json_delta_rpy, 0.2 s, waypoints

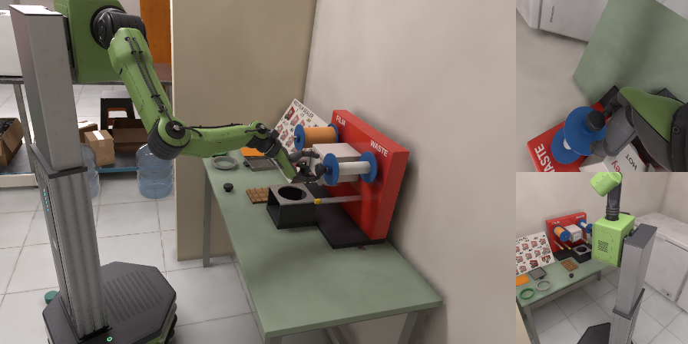R 514 -561 269, 92 -39 -1, -18 -39 -90, 32, tips 15 16 124, 15 82 126, 6 43 74, -10 40 66. Base. Camera -341 -1272 775, 59 68 -44, 78 -62 8

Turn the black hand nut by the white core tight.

{"arm": {"position": {"x": -3.2, "y": -5.4, "z": -20.6}, "rotation": {"roll": 0.7, "pitch": 0.3, "yaw": 0.3}, "grip": 0.30, "thumb": {"thumb_x": 0.1, "thumb_y": 0.2, "thumb_z": 0.0}, "index": {"index_x": 0.2, "index_y": -6.0, "index_z": -0.9}, "middle": {"middle_x": -0.5, "middle_y": 0.0, "middle_z": -0.2}, "ring": {"ring_x": 0.0, "ring_y": -0.4, "ring_z": -0.2}}, "base": {"forward": 0.1, "left": 0.0, "turn_left": 0.0}}
